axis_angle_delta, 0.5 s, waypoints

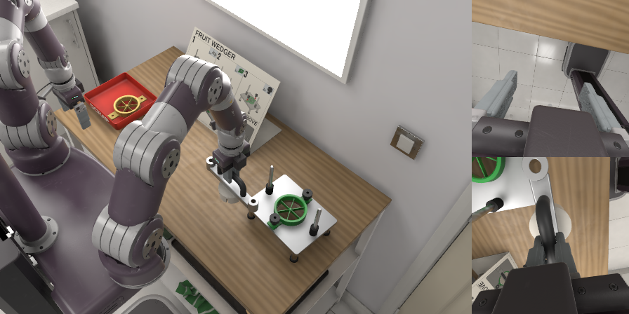R 437 -73 1113, 0 0 -100, -100 8 0, 17. L 239 399 1155, 0 1 -100, 0 -100 -1, 94. Base. Camera -87 -612 2129, 44 44 -78, 71 -70 0

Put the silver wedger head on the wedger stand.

right position: 7.8 -12.5 8.2; rotation: -0.51 -0.09 -0.86 0.6; gripper: 0.0
left position: 0.0 0.0 0.0; rotation: 0.99 -0.10 -0.03 0.1
base: 0.0 0.0 0.0
